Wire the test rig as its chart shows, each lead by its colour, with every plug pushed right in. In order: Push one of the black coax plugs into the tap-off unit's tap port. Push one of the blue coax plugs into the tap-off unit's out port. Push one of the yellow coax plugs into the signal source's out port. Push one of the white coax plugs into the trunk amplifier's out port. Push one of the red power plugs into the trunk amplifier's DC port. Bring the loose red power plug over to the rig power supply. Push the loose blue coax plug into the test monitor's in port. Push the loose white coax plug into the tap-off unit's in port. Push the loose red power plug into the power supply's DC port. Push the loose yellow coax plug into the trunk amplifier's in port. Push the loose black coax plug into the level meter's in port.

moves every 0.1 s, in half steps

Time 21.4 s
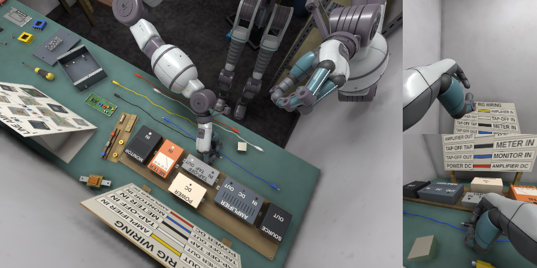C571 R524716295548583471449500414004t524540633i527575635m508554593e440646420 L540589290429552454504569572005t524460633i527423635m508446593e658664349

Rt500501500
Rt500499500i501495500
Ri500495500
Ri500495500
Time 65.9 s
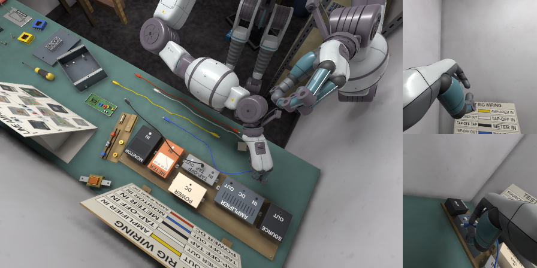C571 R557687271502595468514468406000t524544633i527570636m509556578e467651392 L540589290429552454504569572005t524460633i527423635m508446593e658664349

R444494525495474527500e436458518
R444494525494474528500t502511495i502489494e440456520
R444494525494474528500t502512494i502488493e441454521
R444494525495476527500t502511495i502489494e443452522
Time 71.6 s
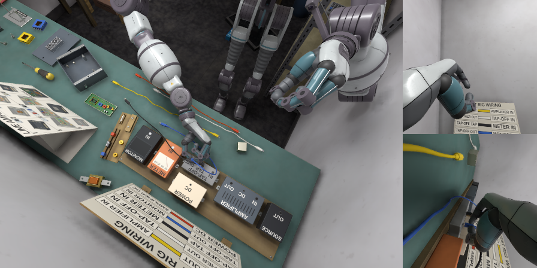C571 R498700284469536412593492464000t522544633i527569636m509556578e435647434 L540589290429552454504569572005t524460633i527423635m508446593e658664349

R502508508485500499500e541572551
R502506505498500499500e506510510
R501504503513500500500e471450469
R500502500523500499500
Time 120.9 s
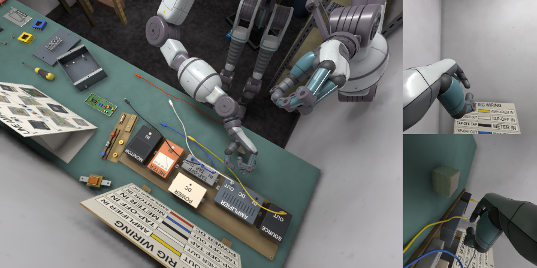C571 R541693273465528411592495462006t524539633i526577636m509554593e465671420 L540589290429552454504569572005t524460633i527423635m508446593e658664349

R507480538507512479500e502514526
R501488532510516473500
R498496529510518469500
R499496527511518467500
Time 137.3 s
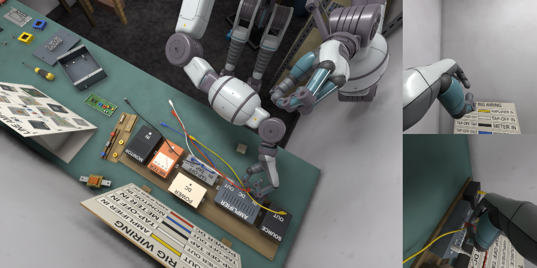C571 R550695255434555448568513428000t525544633i527569635m509556579e490657383 L540589290429552454504569572005t524460633i527423635m508446593e658664349

R484500492
R486500492
R489500494
hold
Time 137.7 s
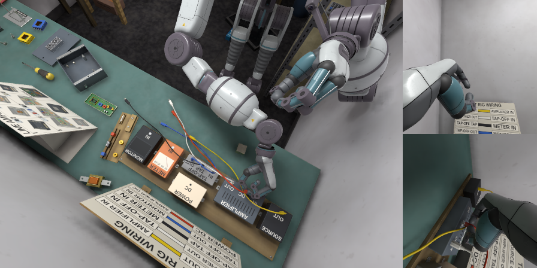C571 R548695253434554448568513427000t525544633i527569635m509556579e489657383 L540589290429552454504569572005t524460633i527423635m508446593e658664349

hold
hold
R499504497
R498506495
R498508492
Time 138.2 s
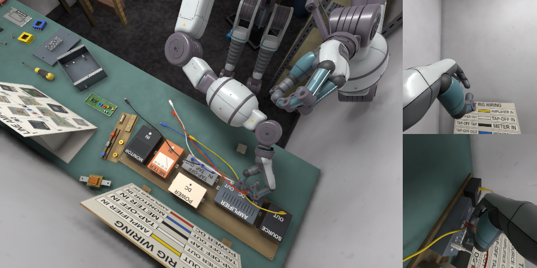C571 R548696253434554448568513427000t525544633i527569635m509556579e490657383 L540589290429552454504569572005t524460633i527423635m508446593e658664349

R498506492497500501500
R497504494495500502500
R496506495492500502500
R497506496486502506500
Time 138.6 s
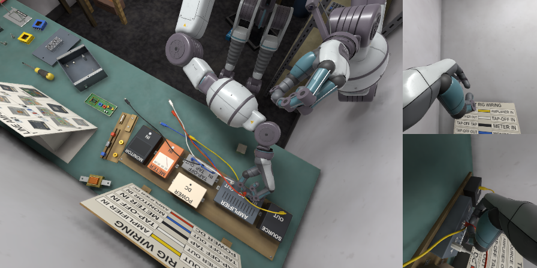C571 R547697251433551446567511427000t525544633i527569635m509556579e490658383 L540589290429552454504569572005t524460633i527423635m508446593e658664349

R498508499478506511500t501507498i501494497
R503510504472510515500t501508497i501493496
R505508507468512517500t502509496i502491495e526528514
R507506508468512517500t502510495i502490494
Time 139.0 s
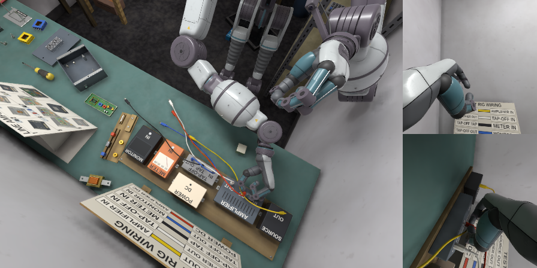C571 R547697252425534443561502421000t524544633i527570636m509556579e494663386 L540589290429552454504569572005t524460633i527423635m508446593e658664349

R507506508470510518500t503511495i502489493
R505506507480506512500t503512495i502488493
R503506506489502508500
R503504504494500503500
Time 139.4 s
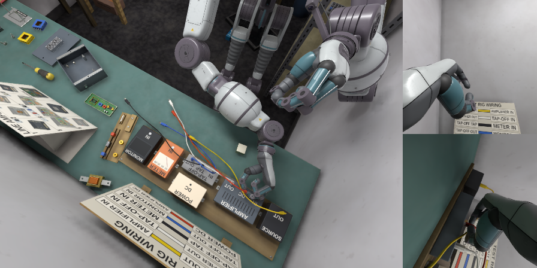C571 R547697253421521442558497419000t524544633i527570636m509556579e498666387 L540589290429552453504569572005t524460633i527423635m508446593e658664349

R504506505497500501500
R504504505504500493500
R503504504511500488500
R501504503514500482500
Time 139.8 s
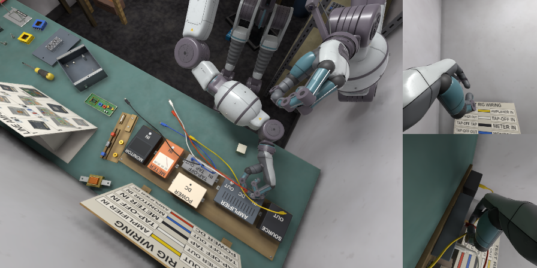C571 R548697254422528443558497419000t524545633i527570636m509556579e498666388 L540589290429552454504569572005t524460633i527423635m508446593e658664349

R499504502514500482500
R502504501510500490500
R500504500505500496500
R502504501
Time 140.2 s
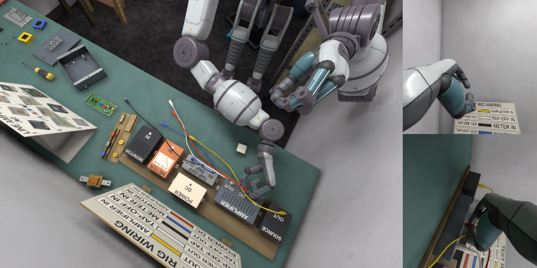C571 R548698254425536445558497419000t524545633i527570636m509556579e497666388 L540589290429552454504569572005t524460633i527423635m508446593e658664349

hold
hold
R502508501t503513494i503486491
R502512501
R502516501
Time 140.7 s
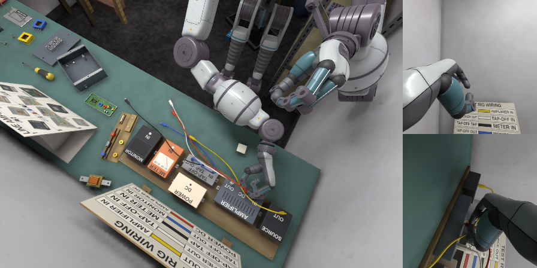C571 R548698254425535445558497419000t523545633i527570636m509556579e497666388 L540589290429552453504569572005t524460633i527423635m508446593e658664349

R502518501
R500520500t503515492i503485491
R500522500
hold
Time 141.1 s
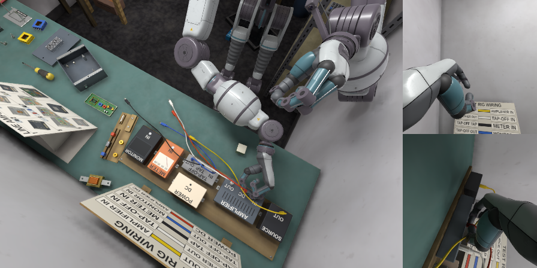C571 R548700254425535445558497419000t522545633i530570636m509556579e497667389 L540589290429552454504569572005t524460633i527423635m508446593e658664349

hold
R502508501
R502504501
hold
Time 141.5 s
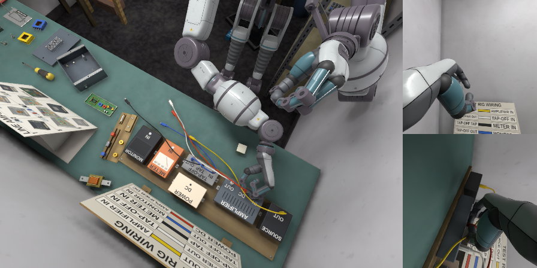C571 R548699254425536445558497419000t522545633i531570637m509556579e497667389 L540589290429552454504569572005t524460633i527423635m508446593e658664349

hold
hold
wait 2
Rt504513494i499485491m500500501
Rt503506497i498492494m500499506
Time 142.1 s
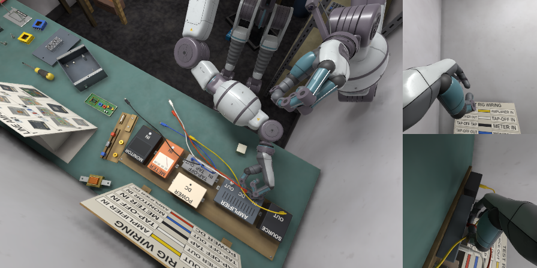C571 R548700254425536445558497419000t521546633i529570636m509556579e497667389 L540589290429552453504569572005t524460633i527423635m508446593e658664349

R502502501t503498500i499502498m500501509
Rt503495500i499507499m500499511
Rt503494501i499508500m500499509
hold
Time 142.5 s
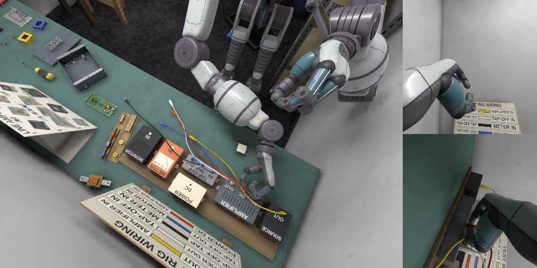C571 R548700254425536445558497419003t524541633i527575635m509555591e497667389 L540589290429552453504569572005t524460633i527423635m508446593e658664349

Rt500498500i499502500
Ri500499500
Rt500501500i500499500
R502500501
R504496505
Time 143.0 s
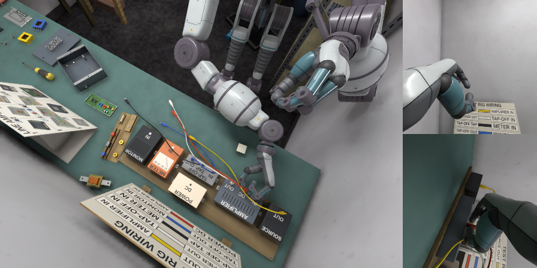C571 R548700254425536445558497419005t524540633i526577635m509554593e497667389 L540589290429552454504569572005t524460633i527423635m508446593e658664349

R511494508
R519488515
R531480523e505500498
R539470530501500498500
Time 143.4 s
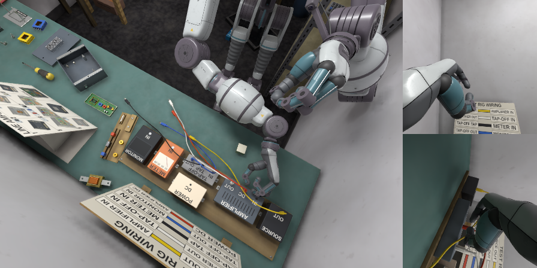C571 R553696258425536445558497419005t524540633i526577635m509554593e498667389 L540589290429552454504569572005t524460633i527423635m508446593e658664349

R537460533500502496500
R525452534499504488500
R506444531499508481500
R488442527499510472500e482504513
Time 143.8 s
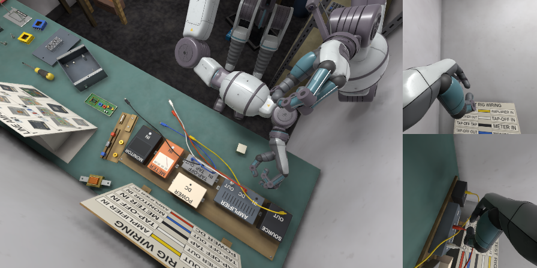C571 R557686264427543447555491417005t524540633i526577635m509554593e498668390 L540589290429552454504569572005t524460633i527423635m508446593e658664349

R472444523498510465500
R461444522497512462500
R456444522497512462500
R456440522497512462500
